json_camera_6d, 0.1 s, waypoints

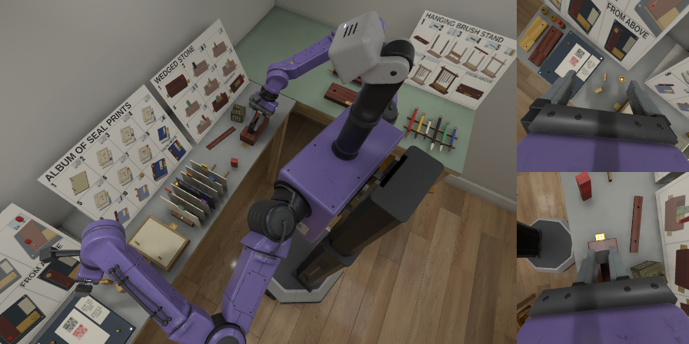R -20 -185 1093, -42 72 55, -85 -53 5, 24. L -426 249 697, -56 51 66, -2 -80 60, 94. Base. Camera 949, 5 -49 -87
{"right": {"position": [-0.020, -0.185, 1.093], "rotation": [-0.327, 0.447, -0.833, -0.846, -0.531, 0.047], "gripper": 0.024}, "left": {"position": [-0.426, 0.249, 0.697], "rotation": [-0.830, -0.324, -0.454, -0.019, -0.797, 0.604], "gripper": 0.094}, "base": [0.000, 0.000, 0.000]}

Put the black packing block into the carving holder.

{"right": {"position": [-0.027, -0.181, 1.106], "rotation": [-0.384, 0.408, -0.828, -0.867, -0.467, 0.171], "gripper": 0.000}, "left": {"position": [-0.427, 0.249, 0.697], "rotation": [-0.822, -0.328, -0.465, -0.023, -0.798, 0.602], "gripper": 0.094}, "base": [0.000, 0.000, 0.001]}
